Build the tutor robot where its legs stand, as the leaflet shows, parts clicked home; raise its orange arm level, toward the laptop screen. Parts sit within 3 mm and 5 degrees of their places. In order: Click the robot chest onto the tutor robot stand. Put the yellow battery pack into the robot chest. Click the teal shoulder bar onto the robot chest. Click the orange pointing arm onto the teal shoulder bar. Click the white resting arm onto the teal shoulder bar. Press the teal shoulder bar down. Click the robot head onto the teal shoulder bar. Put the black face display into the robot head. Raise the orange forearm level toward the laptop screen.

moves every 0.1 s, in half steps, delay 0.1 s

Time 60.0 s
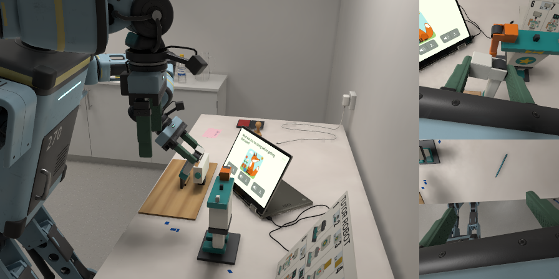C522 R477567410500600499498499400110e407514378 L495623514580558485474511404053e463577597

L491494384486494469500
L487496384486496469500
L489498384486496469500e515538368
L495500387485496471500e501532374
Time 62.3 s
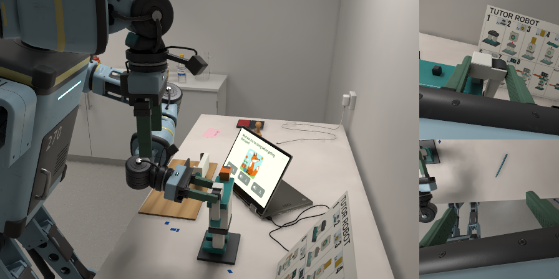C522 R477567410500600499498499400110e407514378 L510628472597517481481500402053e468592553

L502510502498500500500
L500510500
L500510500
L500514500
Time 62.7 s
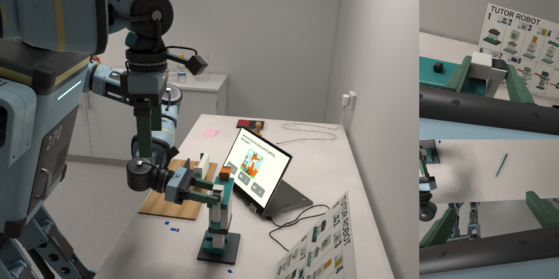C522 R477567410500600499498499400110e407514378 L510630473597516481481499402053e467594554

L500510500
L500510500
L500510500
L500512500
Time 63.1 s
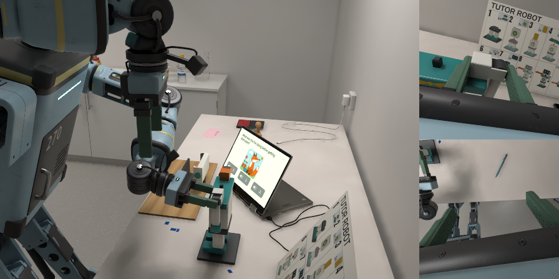C522 R477567410500600499498499400110e407514378 L510632473597516481481499402053e467595553

L500516500
L500520500
L500524500
L502528500
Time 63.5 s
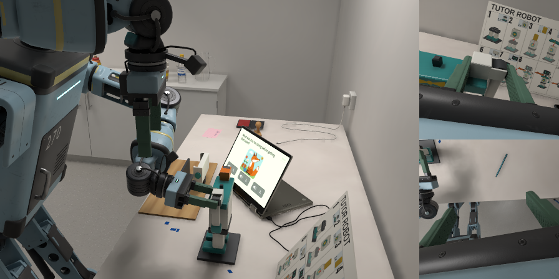C522 R476567410500600499498499400110e407514378 L510632472597515481481499402053e467596553

L502532500
L500534500
hold
L500534500
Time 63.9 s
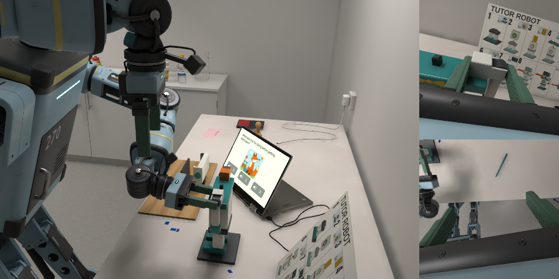C522 R476567410500600499498499400110e407514378 L510633472597512481481499402053e466597552

hold
hold
L500526500
L500518500
hold
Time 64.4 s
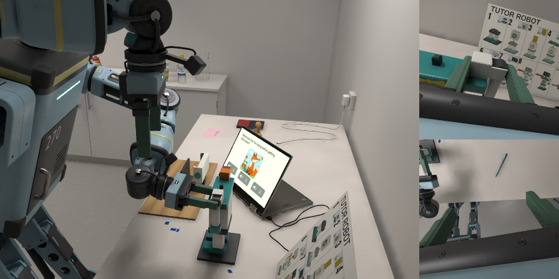C522 R476567410500600499498499400110e407514378 L510633472597512481481499402053e466597553

L500516500502502509510
L500510500503502507508
L502502502501500506512
L502500502e504488503
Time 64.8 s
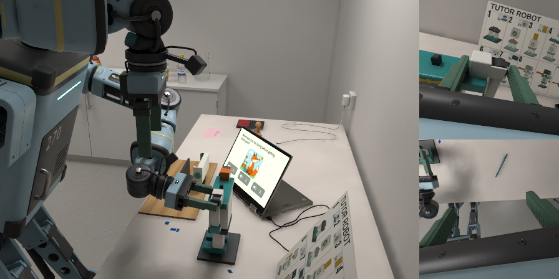C522 R476567410500600499498499400110e407514378 L510633472597514481481500402061e467596553

L500500500
hold
L498498500
L491486502
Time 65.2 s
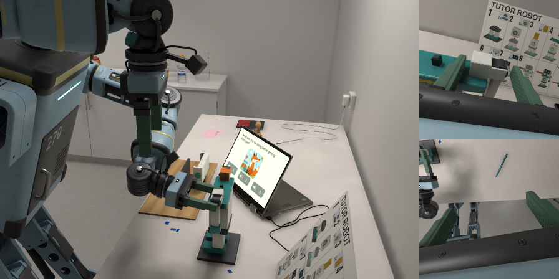C522 R477566410500600499498499400110e407514378 L510633472597516481481499402070e467595553

L482470507
L474456519497498506500
L473452538491496513500
L482476572481490525500
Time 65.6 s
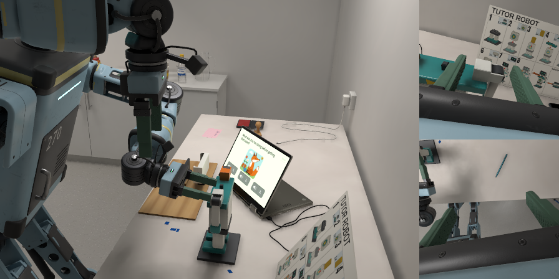C522 R477566410500600499498499400110e407514378 L505625476596519482482497402070e468592556

L493506602473484538500
L498522616469482543500e485506623
L500526616469484543500e474502625
L501528614469484543500e462500627
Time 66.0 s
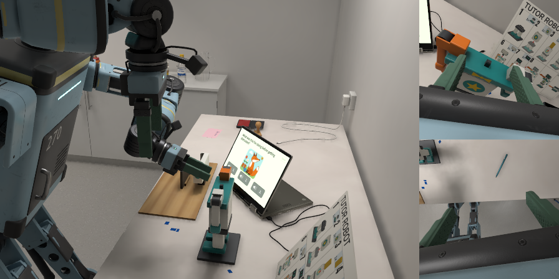C522 R477566410500600499498499400110e407514378 L503626497590542485496474404070e467592577

L499528614469480543492e452498623
L499526614473474544500e449490608
L496526615478470543489
L496524615480468541500
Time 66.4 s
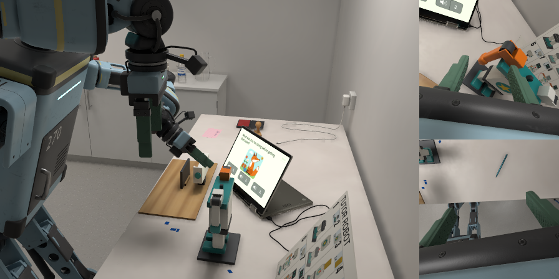C522 R477566410500600499498499400110e407514378 L503632522574566487524457413056e457591603

L496526615480468541492
L496524615480468541500
L494522615482466543500
L494522615486464542500
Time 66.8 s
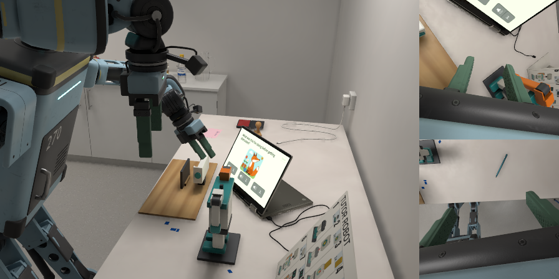C522 R477567410500600499498499400110e407514378 L502637547553584491557457430047e444587621

L494520615493462539500e460476537
L493520615497460538500e468478529
L493520615497458538500
L493520613497460538500
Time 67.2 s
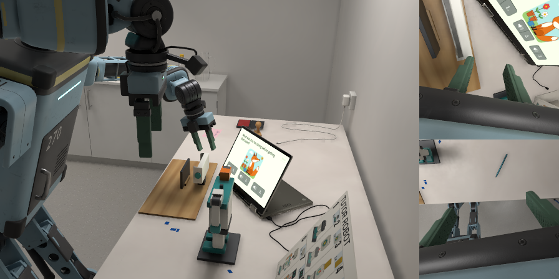C522 R477567410500600499498499400110e407514378 L501641573527596498585475454047e434583630

L492520604500462535500
L493526582501470529500
L495534556500480520500
L498534530500488510500
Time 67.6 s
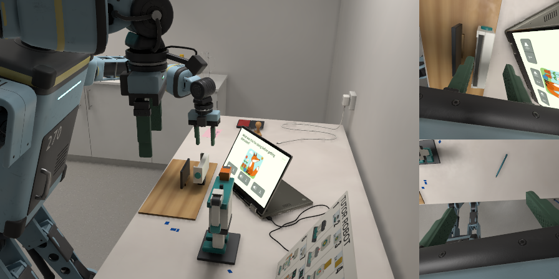C522 R477567410500600499498499400110e407514378 L500647594502600500598498479047e432583632

L500526512
L499516504
L500506502500500500500
L500500500
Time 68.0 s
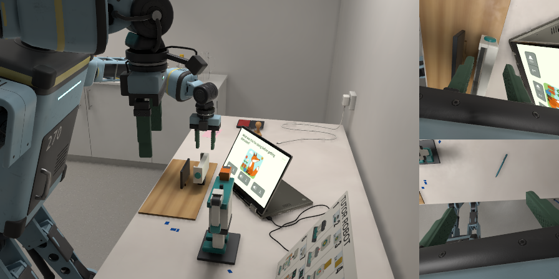C522 R477567410500600499498499400110e407514378 L499651596501600500598499481047e432584631

hold
L501502496
L499510486
L495520471
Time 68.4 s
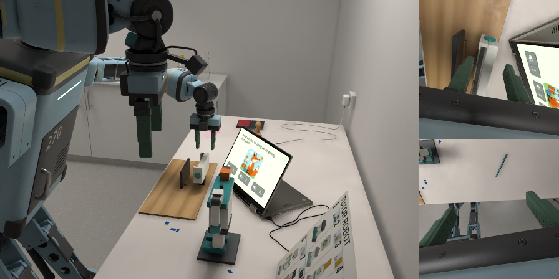C522 R477567410500600499498499400110e407514378 L500651595501600500598499481047e432584631

L495530460
L496536458e519512483
L495544471
L499544486500500500500
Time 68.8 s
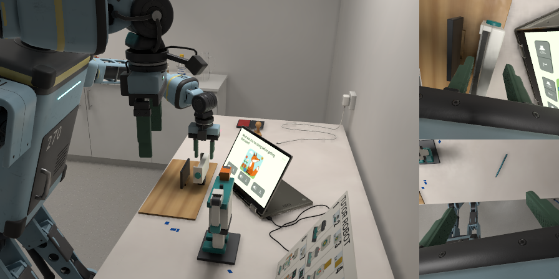C522 R477566410500600499498499400110e407514378 L499659586501600500598499481047e435588628

L498540498
L500528500
L500516500
L500506500500500500460
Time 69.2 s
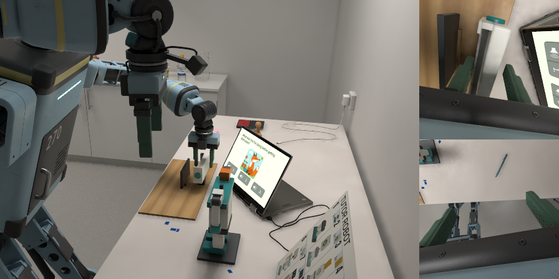C522 R477567410500600499498499400110e407514378 L499666586501600500598499481047e436590627

L500500500500500500460
L500500500500500500463
hold
hold
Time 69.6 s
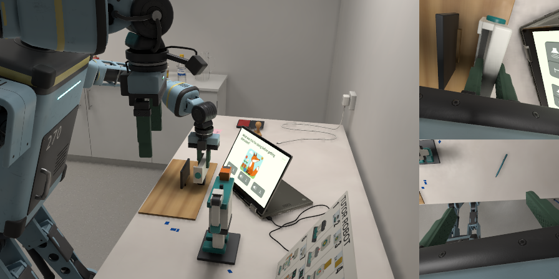C522 R477567410500600499498499400110e407514378 L499666586501600500598499481020e436590627

hold
L500496502
L500480502
L500458498
L504434489
L508420477
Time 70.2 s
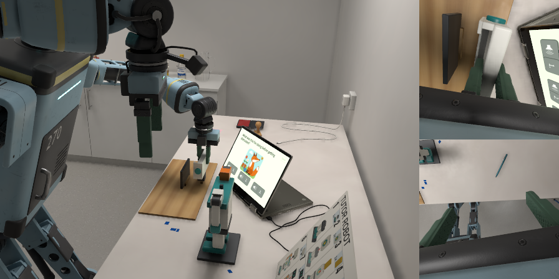C522 R477567410500600499498499400110e407514378 L498660586501600500598499481020e435589628

L513414452e527472487
L518416428e544474472
L520420414e553476459
L523422411
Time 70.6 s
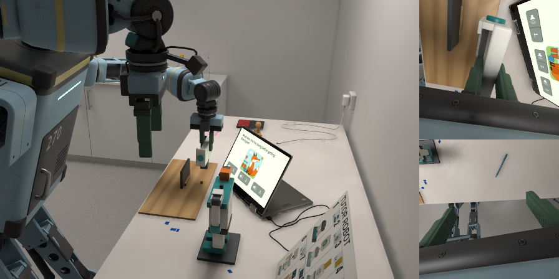C522 R477567410500600499498499400110e407514378 L501642574501600500598499481019e441583625

L523422411
L521424410
L521422410
L521424410
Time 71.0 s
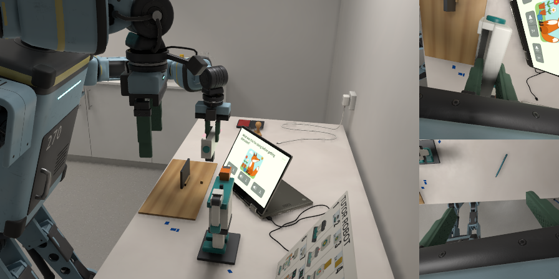C522 R477567410500600499498499400110e407514378 L507622552501600501598499481019e456577610

L521426408498500502500e549460426
L522432404
L523440401
L524448397
